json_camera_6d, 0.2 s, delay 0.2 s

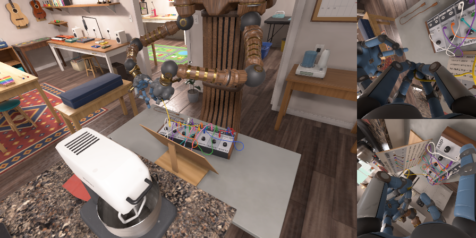R -166 -134 1177, 55 81 -21, 79 -42 45, 36, tips 0 -28 169, 134 0 167, 0 28 164, -135 0 166. L -121 -118 1117, -28 42 87, 95 27 17, 5, tips 0 9 178, 14 -1 179, 0 -15 179, -11 0 178. Base. Camera 879, -9 -80 -59
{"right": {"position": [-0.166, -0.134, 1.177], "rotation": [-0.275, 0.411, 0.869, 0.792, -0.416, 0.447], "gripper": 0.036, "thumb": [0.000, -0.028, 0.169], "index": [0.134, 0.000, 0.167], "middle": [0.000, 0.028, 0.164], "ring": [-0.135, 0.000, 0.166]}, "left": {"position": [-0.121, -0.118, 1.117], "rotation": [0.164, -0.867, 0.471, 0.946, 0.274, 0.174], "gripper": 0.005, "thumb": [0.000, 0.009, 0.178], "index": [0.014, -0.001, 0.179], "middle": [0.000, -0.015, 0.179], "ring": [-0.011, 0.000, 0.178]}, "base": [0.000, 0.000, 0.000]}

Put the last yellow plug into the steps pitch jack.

{"right": {"position": [-0.179, -0.151, 1.214], "rotation": [-0.317, 0.374, 0.872, 0.785, -0.413, 0.462], "gripper": 0.043, "thumb": [0.000, -0.032, 0.164], "index": [0.146, 0.000, 0.158], "middle": [0.000, 0.031, 0.162], "ring": [-0.147, 0.000, 0.156]}, "left": {"position": [-0.082, -0.096, 1.086], "rotation": [0.219, -0.840, 0.496, 0.940, 0.318, 0.123], "gripper": 0.000, "thumb": [0.000, -0.013, 0.163], "index": [-0.019, -0.001, 0.155], "middle": [0.001, 0.018, 0.155], "ring": [0.018, -0.001, 0.157]}, "base": [0.000, 0.000, 0.000]}
